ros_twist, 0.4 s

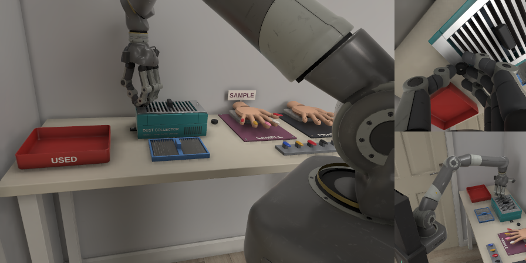R 728 -118 109, 0 0 -100, -98 -21 0, 19, tips 0 -20 175, 30 12 175, 0 22 178, -30 14 175. Base. Camera 31 415 347, 60 -71 -37, -75 -66 6

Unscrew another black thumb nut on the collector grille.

twist: {linear: {x: 0.000, y: 0.001, z: -0.001}, angular: {x: 0.00, y: -0.01, z: 1.95}}
gripper: {position: 0.004}
thumb: {thumb_x: 0.000, thumb_y: 0.000, thumb_z: 0.000}
index: {index_x: 0.000, index_y: 0.000, index_z: 0.000}
middle: {middle_x: 0.000, middle_y: -0.006, middle_z: 0.000}
ring: {ring_x: 0.000, ring_y: 0.000, ring_z: 0.000}
cmd_vel: {linear: {x: 0.000, y: 0.000}, angular: {z: 0.000}}
